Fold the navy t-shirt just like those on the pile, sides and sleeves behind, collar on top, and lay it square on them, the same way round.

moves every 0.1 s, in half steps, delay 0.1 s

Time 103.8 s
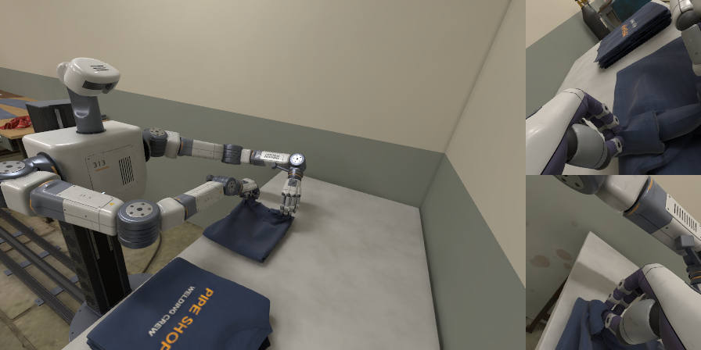C525 R495638479524591534552458575000t516543622i521558626m504558626r487552622l472554609e429601374 L533639457492596474525527593000t516456622i521441625m505442625r487446622l472445609e472604519

R505522509r501499500 L505522509
R503518508 L503518508
L502510505
R502504501
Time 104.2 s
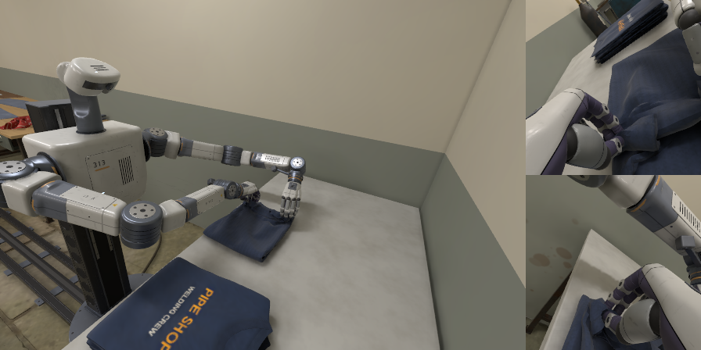C525 R496642481525591534552458574000t516543622i521558626m504558626r487552622l472554609e428603377 L534643459493597475526526593000t516456622i521441625m505442625r487446622l472445609e472605518

hold
R500500500502500501500
hold
hold
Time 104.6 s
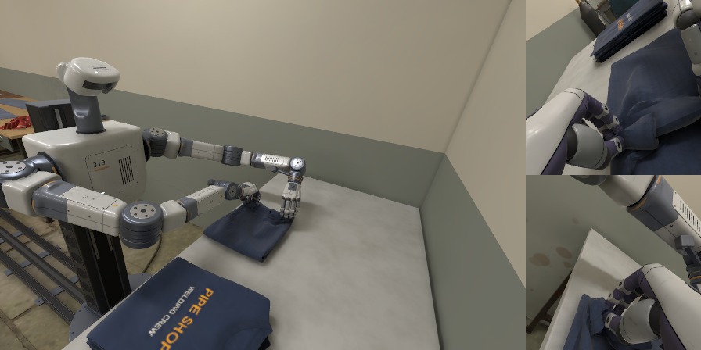C525 R496643481525591534552458574000t516543622i521558626m504558626r488552622l472554609e428603377 L534644459493597475526526593000t516456622i521441625m505442625r487446622l472445609e472605518

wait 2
R501500503t502518492 L502500501t502483492i499513495
R503498504t501510495i499490496m501495497r499503500l500503501 L503500504t501490496i499508497m500504498r500498500l500497500
R504496506t500495500i500501499m500503499r500508500l500508501 L504500506t500505500i500499499m499497499r500491500l499491500
R505494509t499488502i500504500m500504500r500511500l500509500 L505498509t499513502i500496500m499495500r500492499l500494500
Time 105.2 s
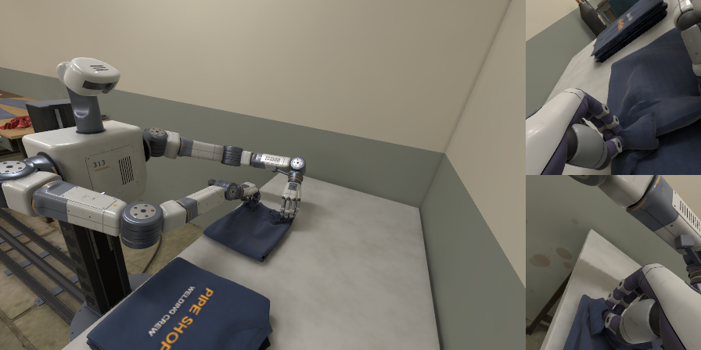C525 R496643482524591535552458574000t516543622i521558626m504558626r488552622l472554609e428603378 L535644459493597475526526593000t516457622i521441625m505442625r487446622l472444609e472605518

R506494510t500480502i500512500m500512500r500514500l500511500 L505498509t499520502i500489500m499488500r500488499l499488500
R506496510t500485502i500508500m500506500r500508500 L505496509t499515502i500492501m500493501r500494500l501493500
R505494509t500486501i500511500m500511500r500510500l500513500 L505496509t500513501i500489501m500490501r500489500l500488500
R505494509t500496500i500504500m500504500r500505500l501507500 L505494507t500505500i500496500m500496500r500494500l501494500
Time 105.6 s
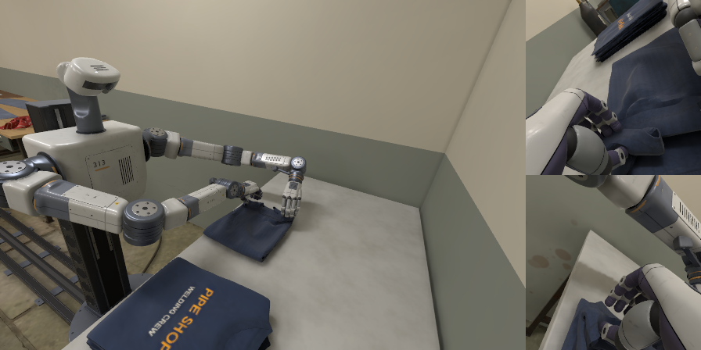C525 R498642483524591535552458574025t515527624i521567625m504567625r488566622l472566610e429603380 L536643461493597475525526593026t515473624i521433625m504432625r487434621l472433610e472605518

R504492506t500493500i500508500m500508500r500510500l501510500 L505494507t500507500i500492500m500492500r500491500l500491500
R504490506t500497500i500504500m500504500r500505500l500504500 L504492506t500503500i500497500m500497500r500496500l500496500
R503484504t500495500i500505500m500505500r500506500l500506500 L503484504t500505500i500495500m500495500r500495500l500494500
R501476503i500503500 L501476503
